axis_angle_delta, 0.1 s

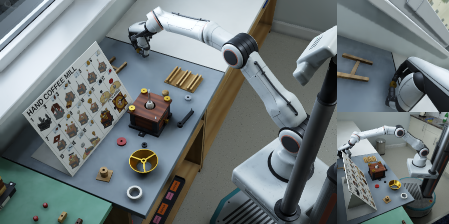R 895 81 12, 1 0 -100, 100 -10 1, 7, tips 25 46 154, 25 86 156, 9 62 91, -14 59 81, -31 59 73. Base. Camera -442 979 1389, 52 -42 -74, -63 -78 -1

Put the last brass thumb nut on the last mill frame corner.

position: -4.1 1.0 1.5; rotation: -0.07 0.06 -1.00 3.8; gripper: 0.0; thumb: 0.1 0.5 -0.2; index: 0.1 -0.4 -0.2; middle: 0.0 0.1 -0.1; ring: -0.1 0.2 -0.1; little: 0.1 0.0 0.0
